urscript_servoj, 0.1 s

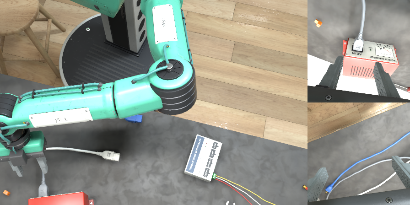R joints 110 33 -84 108 -68 100 -102, 492 -101 231, 0 0 -100, 0 100 0, 110. L joints 113 31 -108 95 85 -85 95, 675 178 151, 34 23 -91, -54 84 1, 52. Torso joints 488. Camera 700 534 1086, -33 -15 -93, -43 90 0
servoj([1.9243, 0.5782, -1.4737, 1.8915, -1.1948, 1.7457, -1.7804]) # right
rq_move(0) # right
servoj([1.9782, 0.5390, -1.8881, 1.6572, 1.4817, -1.4800, 1.6542]) # left
rq_move(134) # left
set_torso([0.488])

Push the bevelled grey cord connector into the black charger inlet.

halt
